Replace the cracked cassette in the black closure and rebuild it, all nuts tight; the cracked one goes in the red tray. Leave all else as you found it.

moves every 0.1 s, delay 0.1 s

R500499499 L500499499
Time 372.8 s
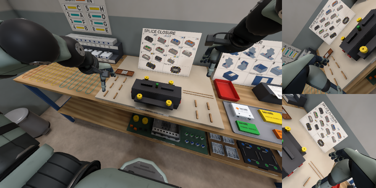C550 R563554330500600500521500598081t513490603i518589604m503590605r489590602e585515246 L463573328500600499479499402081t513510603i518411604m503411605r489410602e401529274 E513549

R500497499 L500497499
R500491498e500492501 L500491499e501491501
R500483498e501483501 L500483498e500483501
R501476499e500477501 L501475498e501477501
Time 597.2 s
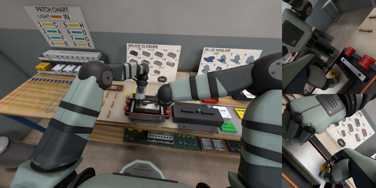C550 R523623333500600500511500599012t513522605i513557605m505536562r492534555e566532285 L495623336500600500512500599012t513479605i513445606m505464562r492466555e467546303 E506549

Rt500504500i500496500 Lt500498500i501504499
R500499499500498500500t500501499i500498499 L500499499500497500500t500494498i501509497m500500499r500500499
R499500499500493500500t500506498i501494498m500500499r500500499 L500499499500493500500t501489496i502513495m500500497r500500497
R499500499499480500500t500511497i501489497m500500497r500500497 L500499499500480500500t501487496i502514495
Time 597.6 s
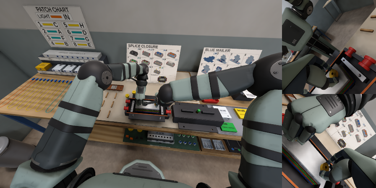C550 R523622333500600500508500600011t513523604i513557605m505536562r492534555e567532285 L495623336500600500509500600010t512478605i513446606m505464562r492466555e466546303 E506549

R500500499499465500500t500512497i501488497 L500499500501465500500m500500497
R500500499500456500500m500500497 L499499500500455500500t502488497m500500497r500500498
R500499499500451500500t501512497i502488497m500500497r500500498e548522491 L499498500500451500500r500500498
R500500499500449500500r500500498 L499498500500450499500m500500497r500500498
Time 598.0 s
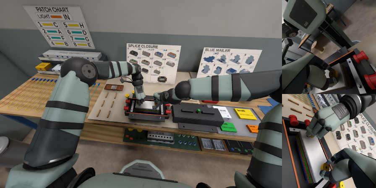C550 R523623334500600500459500591009t513524604i512555605m505537558r492534552e581535282 L495623336500600500459500591010t512477604i513447605m506463558r492466552e454544304 E506549

R500500499500449501500m500500497r500500498 L498498500500449499500e447496495
R499500499500449501500 L498498500500449500500t503488497m500500497r500500498
R499500499500449500500t500511497m500500498r500500498 L498498500500449500500
R499500499500449500500 L498498500500449500500e460499488
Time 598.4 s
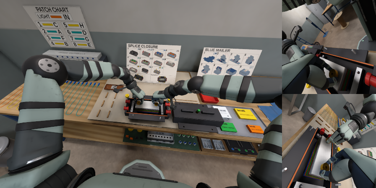C550 R523622334500600500405500531009t514524604i513555605m505537555r492534550e590543282 L495623336499600500405500532010t513477604i513446605m506463554r492466549e429541300 E506549

R499500499500449500500m500501498r500501498 L498498499500449499500m500499499r500499499
R499499499500449500500 L498498499501449499500
R499499498500450500500 L499498498501449500500
R499499498500450500500 L499497498500449500500m500499499r500499499
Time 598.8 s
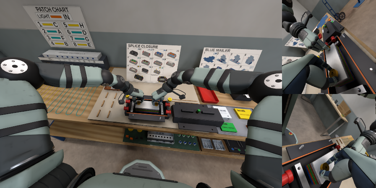C550 R523622334500600500408500460010t514524604i513555605m505538553r492535548e577543289 L495623336500600500408500460010t513476604i513446606m506462553r492465548e420539295 E506549

R499499498500449500500t499512496r500501499 L500498498500449500500
R499499498500449500500 L500498497500449500500
R499499498500451500500 L501497497501451500500e548482501
R499499498500457500500 L501498497501457500500
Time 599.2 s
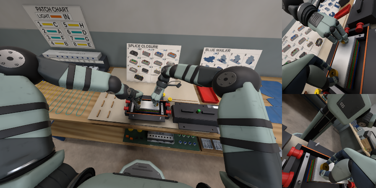C550 R523623333499600500458500409010t514524604i513555605m505538553r492536547e556545294 L495623336500600499458499409010t513476604i513446606m506462553r492465547e433532294 E506549

R499498498500465499500 L501498497501465500500
R499498498500480499500 L501498497501479500500
hold
R500499498501499500500 L501498498
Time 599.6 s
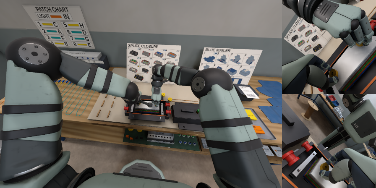C550 R523622333500600499490499401010t514524604i513555605m505538553r492536547e546547295 L495623335500600501490501401010t513476604i513446606m506462553r492465547e445529294 E506549

hold
L501498498500500500500
Rt498509498i501491498 Lt501492498i501511497r500499500
Rt499503499i500497499 Lt500497499i500504499r500499500
Rt500499500i500501500 Lt500501500i500499500r500501500
R499499498500501500500 Lr500501500
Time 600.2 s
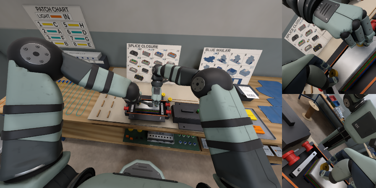C550 R523622333500600500490500401010t514524604i513556605m505538553r492536547e547546295 L495623336500600500490500401011t513477604i512445606m506462553r492464547e445529294 E506549

Ri500501500 L500498498499501500500t501501500
Rt500499500i500501500 Li501500500
R500500499500501500500t500498500i500503500 L500500499500501500500t500503500i500498500
R500499499500503500500t499496500i500504500 L500500499500502500500t500505500i500494499m500501503r500501502
